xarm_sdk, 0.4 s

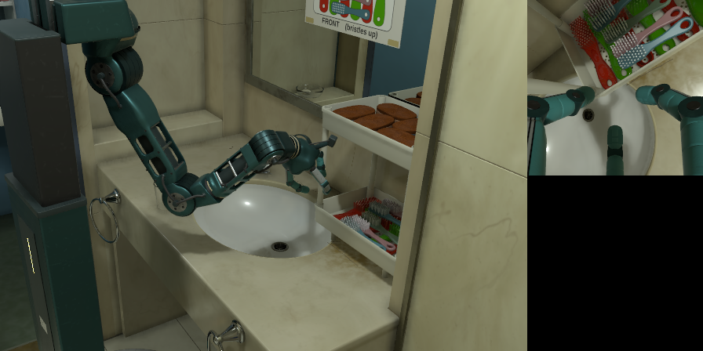R 479 -298 205, 57 -6 -82, -78 -35 -51, 51, tips 0 -34 152, 29 17 152, -29 17 153. Base. Camera -467 -1214 855, 58 69 -43, 78 -63 3
arm.set_servo_cartesian([478.6, -298.2, 205.1, -147.9, -14.2, -74.3])
arm.set_gripper_position(294)
arm.move_thumb(0.0, -33.6, 152.3)
arm.move_index(29.4, 17.0, 152.4)
arm.move_middle(-29.4, 17.0, 152.6)
base.move(0.0, 0.0, 0.0)

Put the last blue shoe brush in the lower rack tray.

arm.set_servo_cartesian([438.8, -261.7, 270.4, -142.4, -32.2, -59.4])
arm.set_gripper_position(293)
arm.move_thumb(0.0, -33.8, 152.0)
arm.move_index(29.0, 17.1, 152.3)
arm.move_middle(-29.2, 16.7, 152.5)
